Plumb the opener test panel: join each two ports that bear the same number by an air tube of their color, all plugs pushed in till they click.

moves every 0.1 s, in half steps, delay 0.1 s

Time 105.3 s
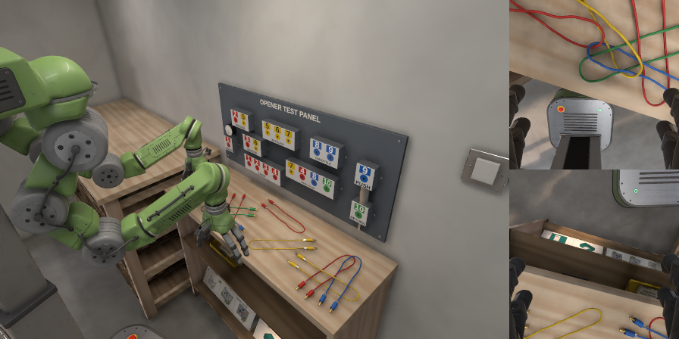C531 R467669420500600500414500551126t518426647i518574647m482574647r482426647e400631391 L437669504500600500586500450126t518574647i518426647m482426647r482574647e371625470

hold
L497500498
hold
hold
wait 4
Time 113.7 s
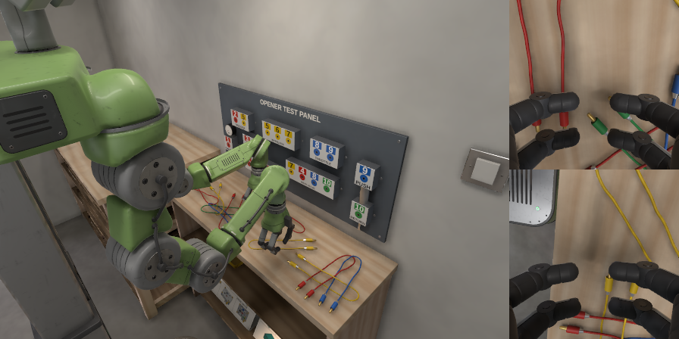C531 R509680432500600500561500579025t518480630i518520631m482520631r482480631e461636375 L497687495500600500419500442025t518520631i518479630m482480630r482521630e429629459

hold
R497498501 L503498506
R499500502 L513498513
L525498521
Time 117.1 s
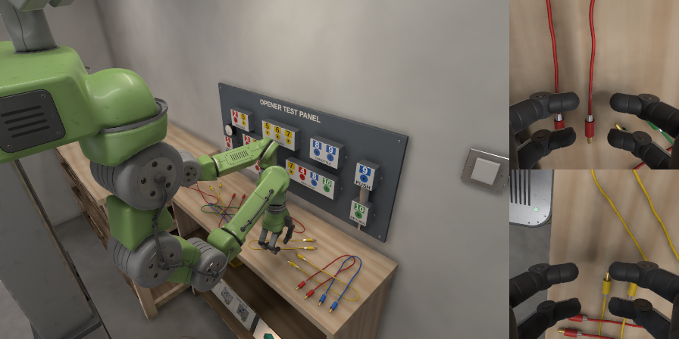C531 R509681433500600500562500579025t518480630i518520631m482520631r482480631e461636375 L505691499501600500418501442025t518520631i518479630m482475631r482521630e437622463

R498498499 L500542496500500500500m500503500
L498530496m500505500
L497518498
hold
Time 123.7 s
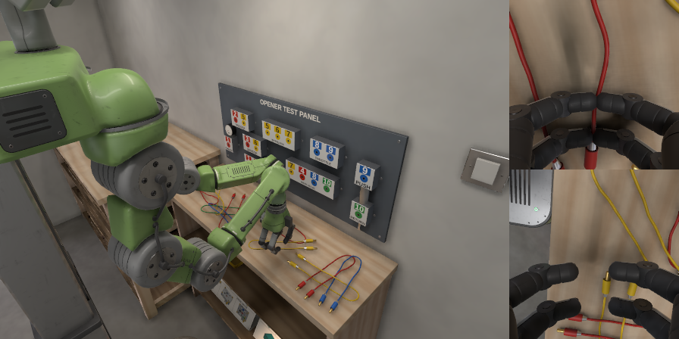C531 R509681433500600500562500579025t518480630i518520631m482520631r482480631e461636375 L507702485500600499408500460000t519508631i518495631m482492631r482506631e437625456

L488486488
L483486481
L484494476
L483506478
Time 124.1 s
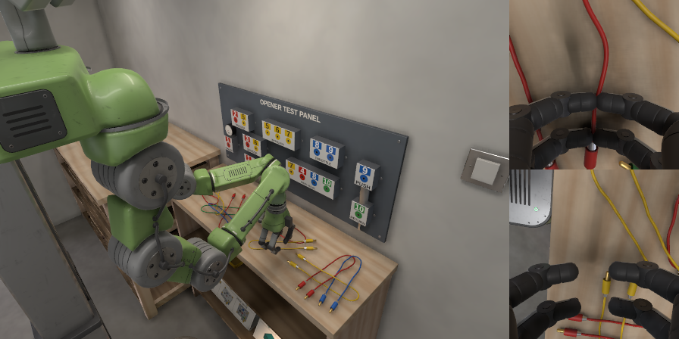C531 R509681433500600500562500579025t518480630i518520631m482520631r482480631e461636375 L505699482500600499408500460000t519508631i518495631m482492631r482506631e433628454

L488512486
L494510494
hold
L498500499
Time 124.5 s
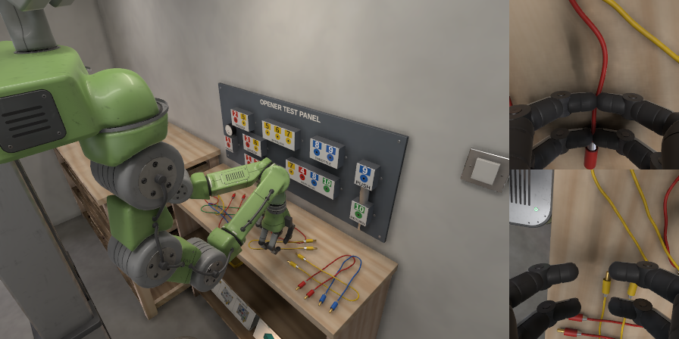C531 R509681433500600500562500579025t518480630i518520631m482520631r482480631e461636375 L503702479500600499408500460000t519508631i518495631m482492631r482506631e431630452

hold
hold
Lt500496497i500506496m500506496r500494496
Lt500503499i500498498m500499498r500502498
Lt500510499i500488499m500491499r500511499
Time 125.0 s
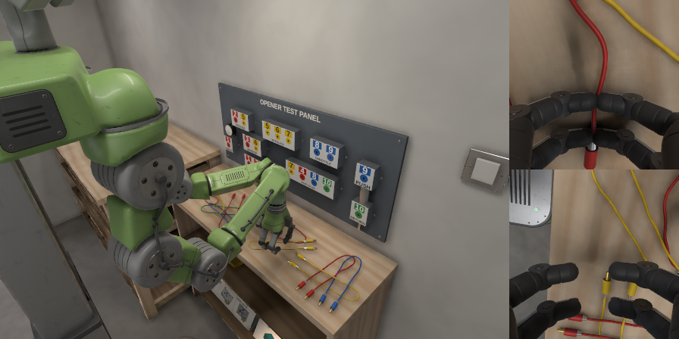C531 R509681433500600500562500579025t518480630i518520631m482520631r482480631e461636375 L503702479500600499408500460000t519508631i518495631m482492631r482506631e431630452

Lt500512500i500485500m500488500r500514500
Lt500510501i500486501m500488501r500513501
Li500493501m500494501r500507501
Lt500501500r500502500
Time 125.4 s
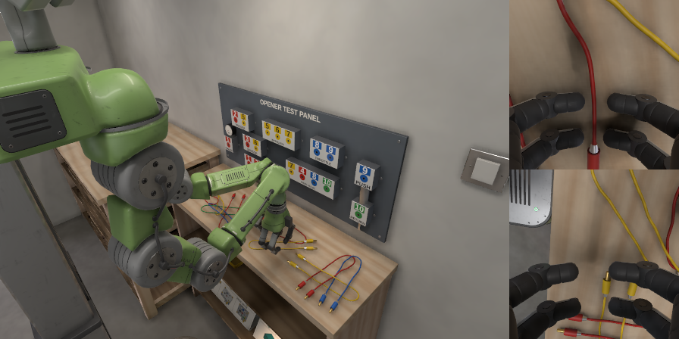C531 R509681433500600500562500579025t518480630i518520631m482520631r482480631e461636375 L503702479500600499408500460021t519519631i518482630m482482630r482518630e431630452

hold
hold
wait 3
L498496499
L497490501
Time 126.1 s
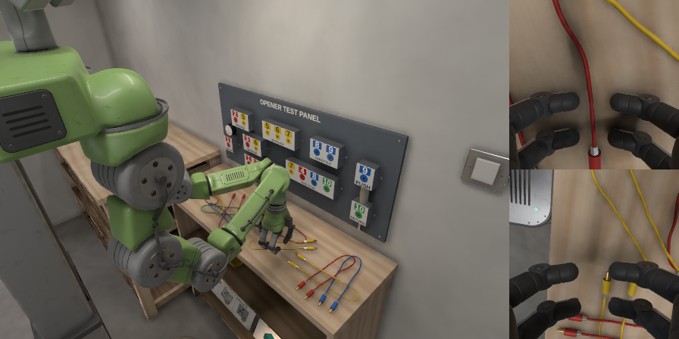C531 R509681433500600500562500579025t518480630i518520631m482520631r482480631e461636375 L503702479500600499408500460025t519520631i518480631m482479631r482521630e431630452

L496480502500498500500
L495468504500496500500
L497466505500496500500
L497476505500496500500
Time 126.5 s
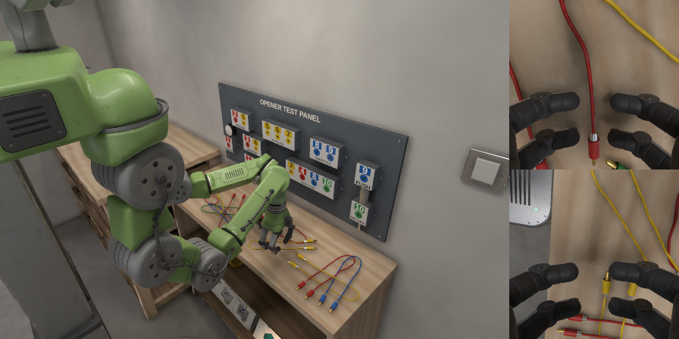C531 R509681433500600500562500579025t518480630i518520631m482520631r482480631e461636375 L503697480500600499409500459025t519520631i518480631m482479631r482521630e430631452

L495488504
L497494501
hold
hold
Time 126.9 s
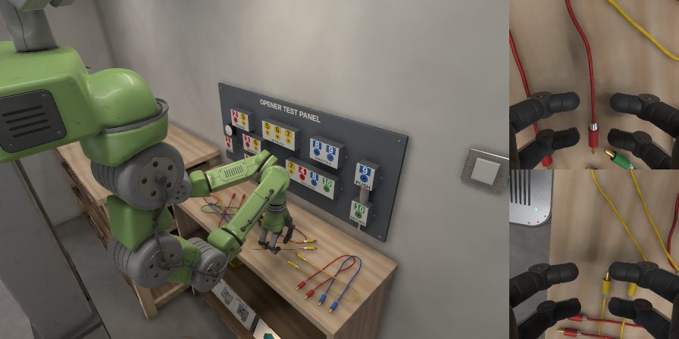C531 R509681433500600500562500579025t518480630i518520631m482520631r482480631e461636375 L502694480500600499410500457025t519520631i518480631m482479631r482521630e430631453

hold
L494502506500498500500
L491508516500496500500
L488520521500496500500
L487532522
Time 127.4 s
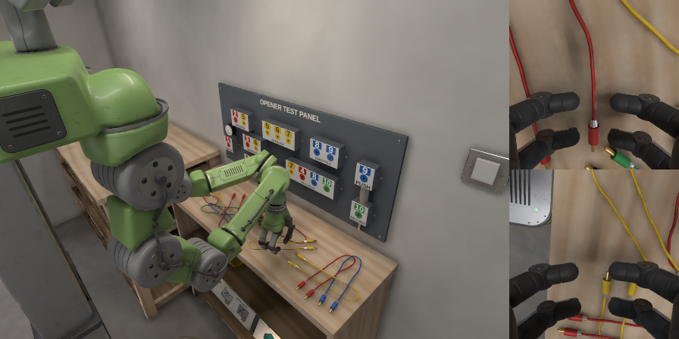C531 R509681433500600500562500579025t518480630i518520631m482520631r482480631e461636375 L501696483500600499410500456025t519520631i518480631m482479631r482521630e430630453

L491530516
L495520504501498498500
L497510501
L498502499
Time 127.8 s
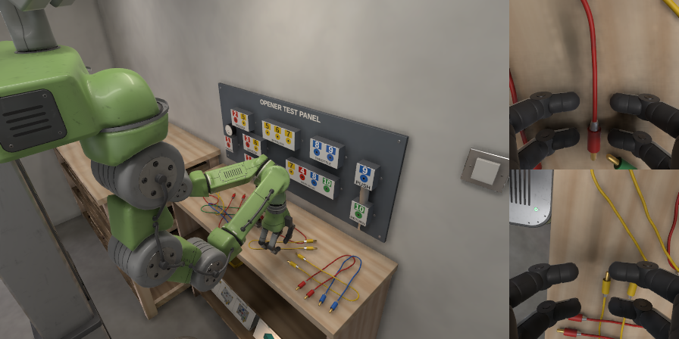C531 R509681433500600500562500579025t518480630i518520631m482520631r482480631e461636375 L500702485500600499411500454024t519520631i518480631m482480631r482521630e430630455

hold
hold
L498500499500502500500t500496500i500503500m500503500r500497500
Lt500494500i500505500m500505500r500495500
L497500498500502500500i500505500m500505500
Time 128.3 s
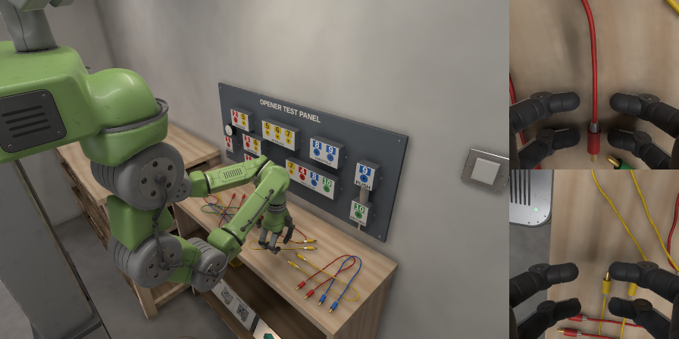C531 R509681433500600500562500579025t518480630i518520631m482520631r482480631e461636375 L500702485500600500411500455023t519520631i518480631m482480630r482520630e429630454

Lt500496500i500505500m500505500r500495500
Li500505500m500505500r500495500
Lt500498500i500505500m500505500r500495500
Lt500497500i500505500m500505500r500495500
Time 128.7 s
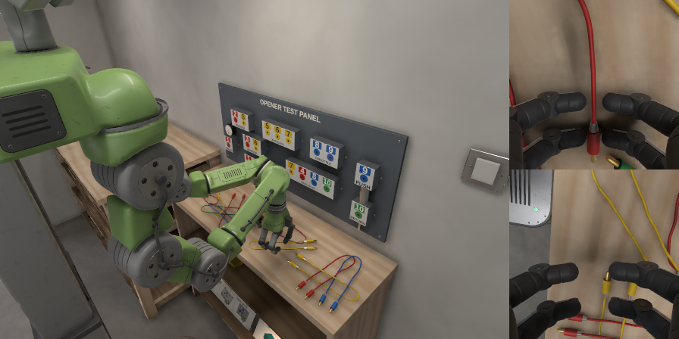C531 R509681433500600500562500579025t518480630i518520631m482520631r482480631e461636375 L500702485500600500410500456011t519514631i518486631m482486630r482514630e429631454

Lt500497500i500505500m500499500r500501500
Lt500496500i500505500m500499500r500501500
L498500499t500496500i500505500
Lt500496500i500505500
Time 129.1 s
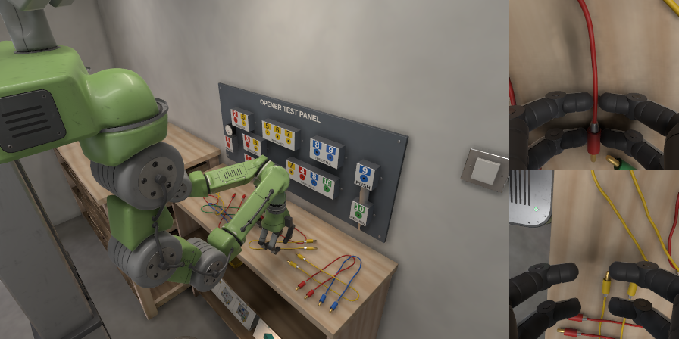C531 R509681433500600500562500579025t518480630i518520631m482520631r482480631e461636375 L500702485500600500410500456002t519510631i518492631m482487631r482514631e429631454

Lt500496500i500505500
Lt500495500i500506500
Lt500498498i500504497m500504498r500496498
Lt500494495i500511493m500510495r500490495
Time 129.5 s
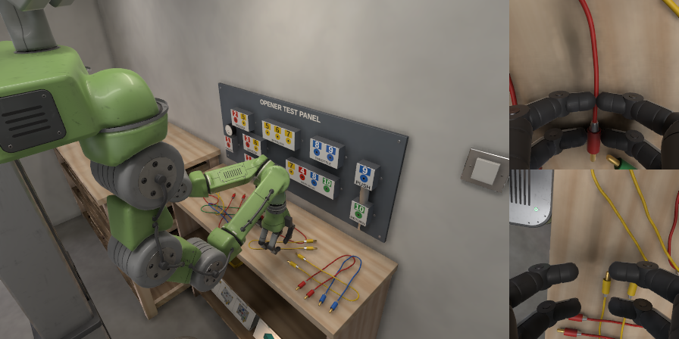C531 R509681433500600500562500579025t518480630i518520631m482520631r482480631e461636375 L500702485500600500410500456000t519509632i518493632m482486631r482514631e429631454

Lt500490492i500516488m500515491r500485491
Lt500489492i500517488m500515491r500485491
Lr500486492
L498496499i500516489m500514492
